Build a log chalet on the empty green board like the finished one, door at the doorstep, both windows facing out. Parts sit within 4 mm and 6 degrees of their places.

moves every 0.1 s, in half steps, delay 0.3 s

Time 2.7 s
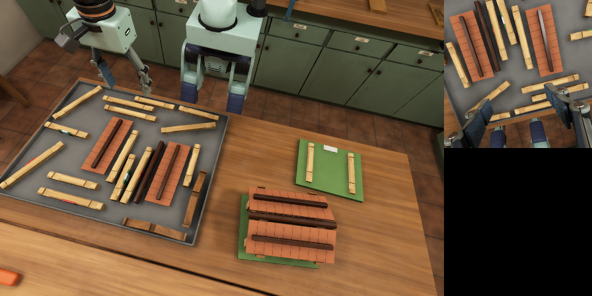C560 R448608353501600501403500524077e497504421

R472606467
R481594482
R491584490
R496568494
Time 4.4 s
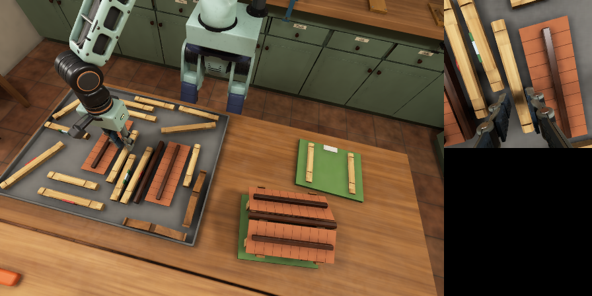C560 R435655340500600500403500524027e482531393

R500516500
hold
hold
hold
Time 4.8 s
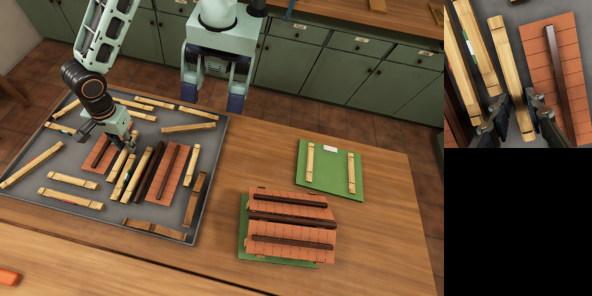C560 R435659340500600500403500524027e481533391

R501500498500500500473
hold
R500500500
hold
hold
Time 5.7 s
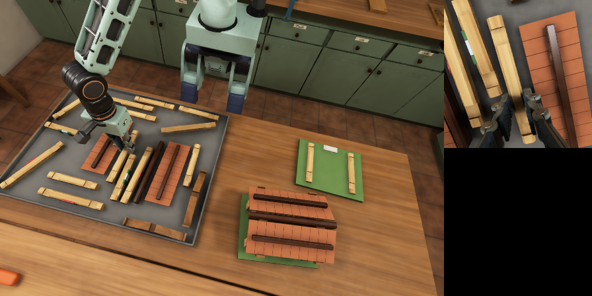C560 R435660340500600500403500524019e481534391

R506424500
R516406498500496500500
R532394496500488500500
R557394493502482501500
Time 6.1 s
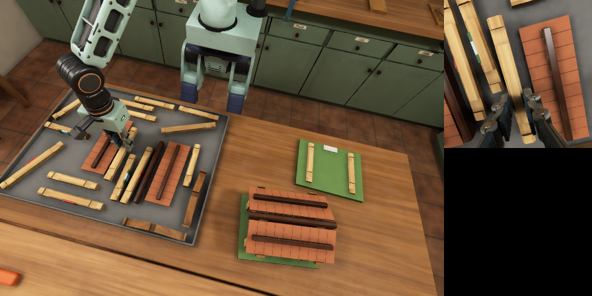C560 R436653340500600500403500524019e483530393

R584410490502478501500
R605434486502474501500
R616460484501472498500
R623480484501470498500
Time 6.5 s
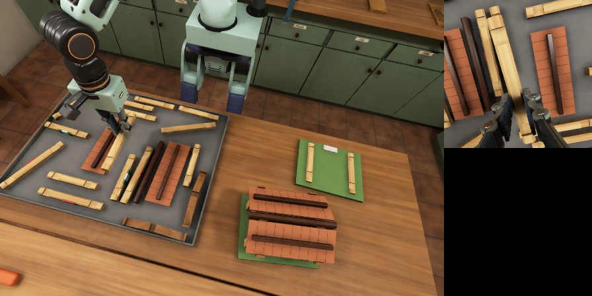C560 R443632339500600499401500516019e490519401

R627492484501466498500
R630498483500464500500
R628502482500464500500
R627502484501464498500
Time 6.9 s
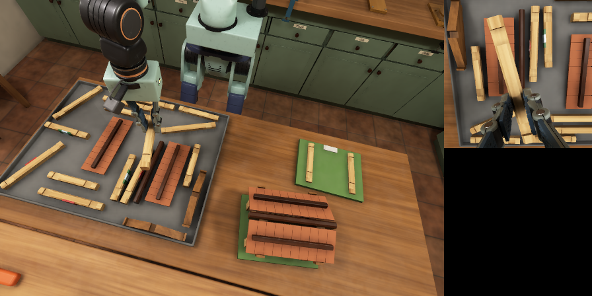C560 R467621336500600500400499495019e500512407

R630500483501462498500
R630500483501460498500e543506496
R627500484500460500500
R627500484498460499500
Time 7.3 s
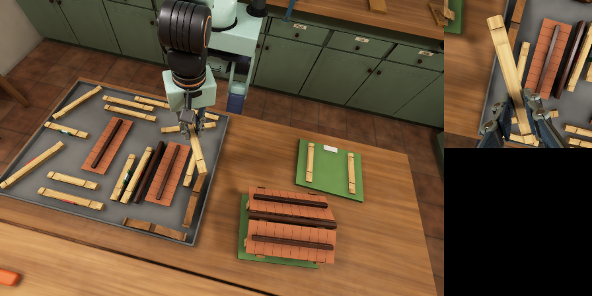C560 R494621332499600500405499469019e509511409

R627500484499462497500
R627500484501462498500
R630500483500462500500
R630500483498464499500
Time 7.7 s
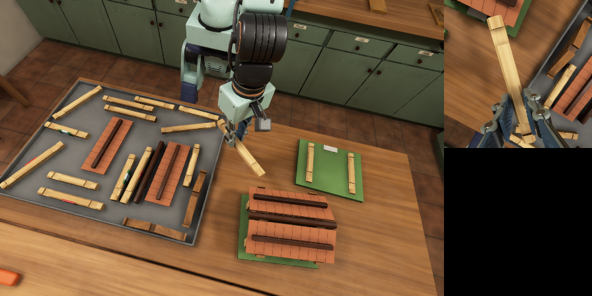C560 R522621328499600500419499442019e518513407

R630500483499464497500
R627504484501466498500
R625508483500468500500
R623522484498472499500
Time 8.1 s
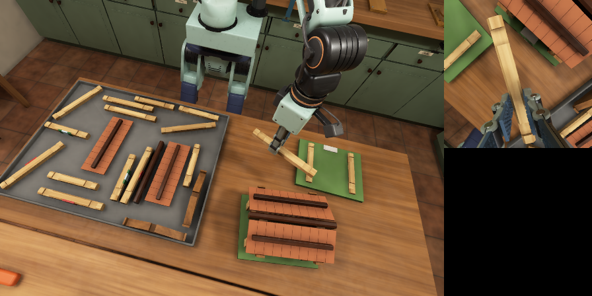C560 R550621324499600500438499422019e527519402

R620540486499474497500
R600562486499476497500
R575578489499480497500
R548582493498486499500
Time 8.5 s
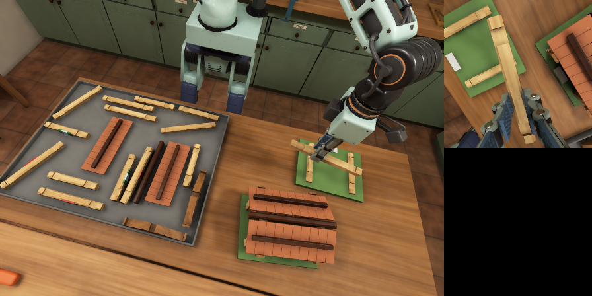C560 R578623321499600500459500409019e539531396

R526576495498492499500
R512566496
R505550498
R502534501
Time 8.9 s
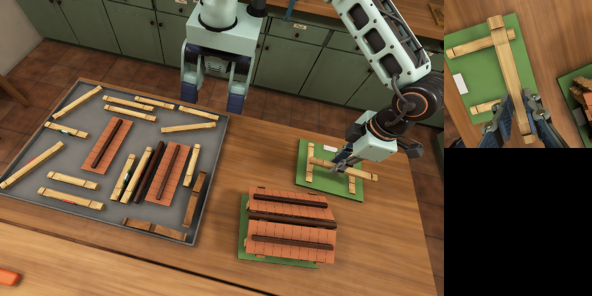C560 R595639318499600501473500404019e549547390

R500520500
R498510499
hold
hold
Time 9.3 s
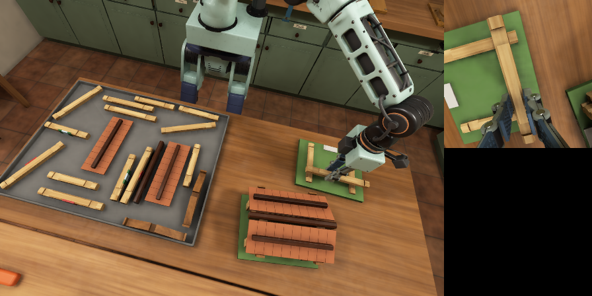C560 R597650318500600500474500403019e551553388

hold
hold
R501514503
R501528503500498500500
R501528503
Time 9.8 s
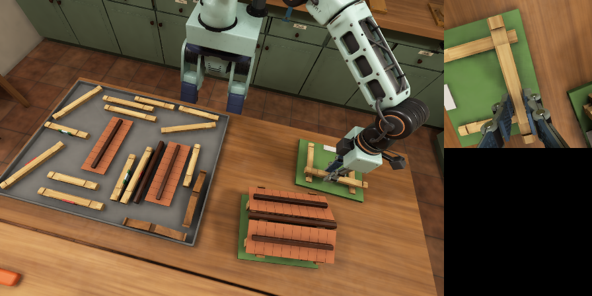C560 R596651318500600500474500403019e551554388

R500516500
R500512500
R500512500
hold
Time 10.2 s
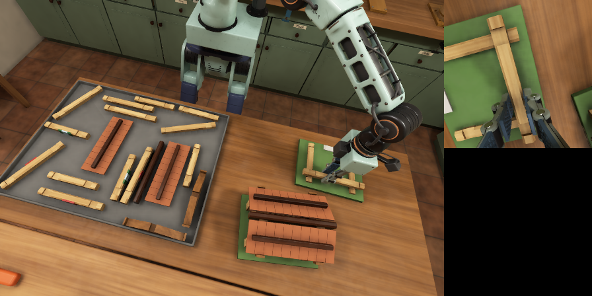C560 R597656318499600500475500403019e551556387

hold
hold
R500500500500500500510
R500500500500500500508
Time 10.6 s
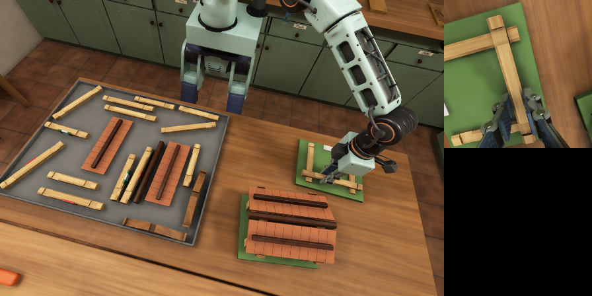C560 R597658318500600500475500403019e551557387

hold
hold
R500488500
R500470500
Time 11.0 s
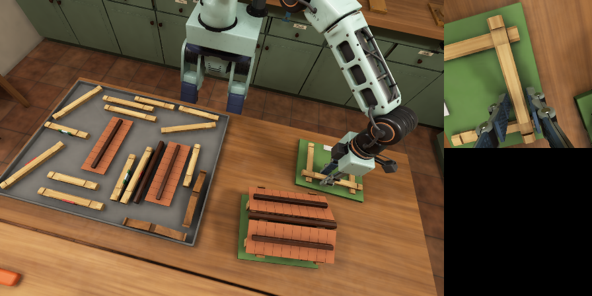C560 R597658318500600500475500403027e551557387

R489450500500502500500e496468511
R471436501500506500500e485450516
R443434503501510498500e465430516
R407446506501516498500
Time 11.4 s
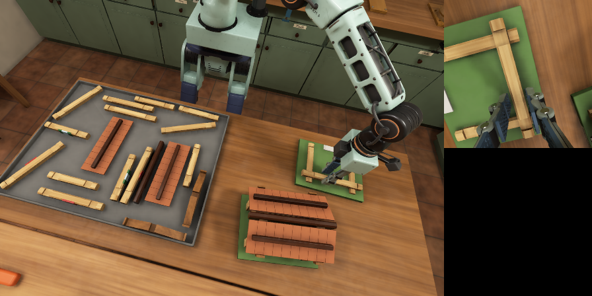C560 R596654318500600500475500403027e551555387

R383466507500522500500
R374482508500524500500
R372492507501526498500
R370496506501530498500
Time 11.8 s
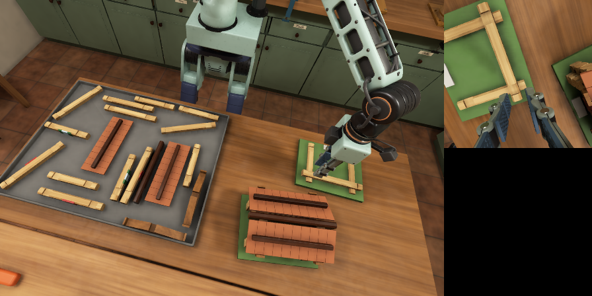C560 R581641319501600499466500406027e544541391

R371498509500532500500
R374500508500532500500
R372500507500534500500
R372500507500536500500
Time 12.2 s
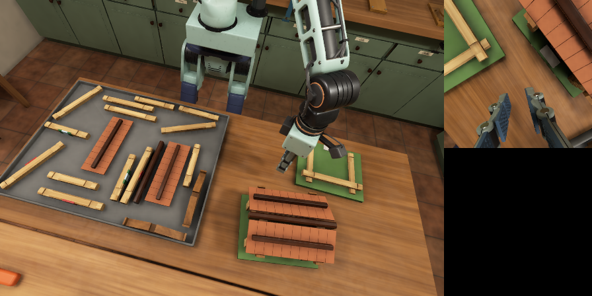C560 R553639321502600499447500415027e530527395

R372500507500538500500
R371500509500538500500
R372500507500538500500e461490506
R372500507498540499500e462494504
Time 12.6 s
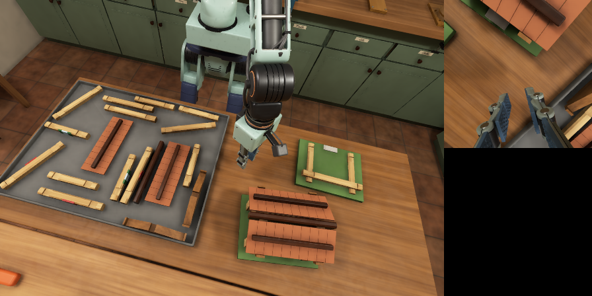C560 R526639323502600497427500432027e519521397

R375500506498540499500
R374500508498540499500
R371500509497540501500
R371500509497540501500
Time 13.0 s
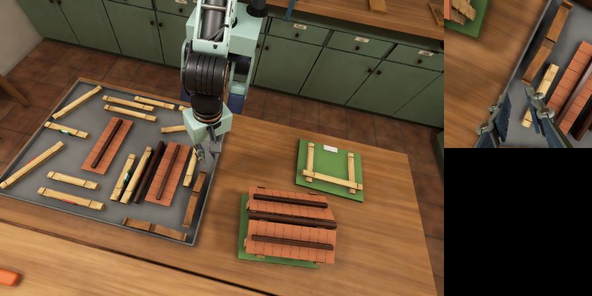C560 R498639325502600496410500457027e509519399

R372500507497540501500
R374500508498540499500
R371500509497538501500
R370500506497538501500
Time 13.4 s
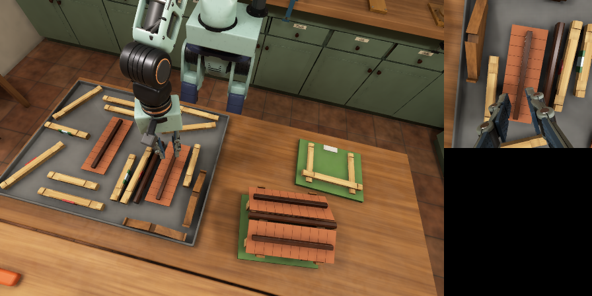C560 R471639327501600493401500485027e499520399

R372500507499536502500
R372500507497536501500e453534483
R374500508497534501500
R374500508497532501500
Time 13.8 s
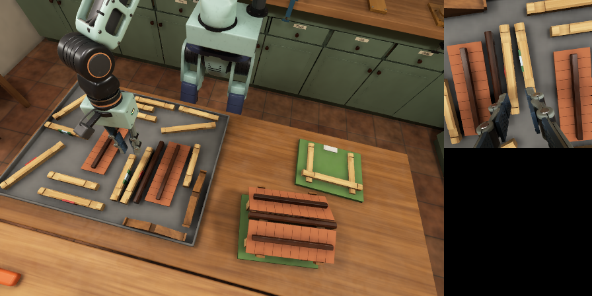C560 R443639329499600492401500514027e488524397

R371502509497532501500
R370502508497530501500
R377506507499526502500
R383512507499522504500
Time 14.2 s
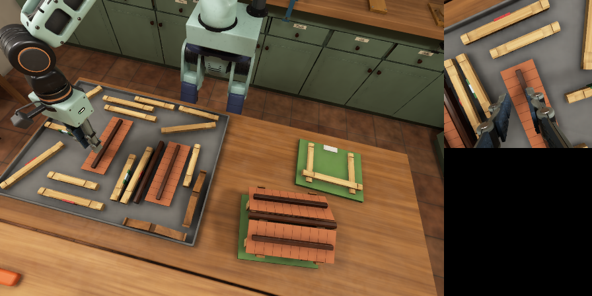C560 R416639331497600492408500539027e476532394

R396520506497518503500
R410526505497516501500
R435534502499510502500
R459540501499506502500
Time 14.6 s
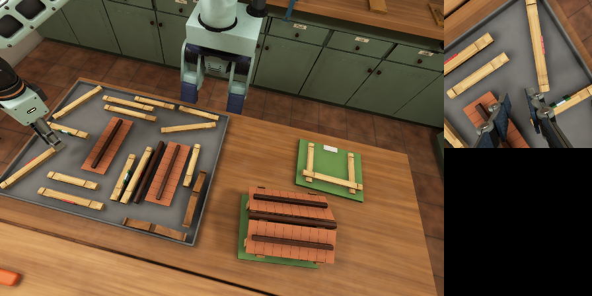C560 R390641333494600492416500555027e461547393

R481534499
R492524499
R499514497
hold
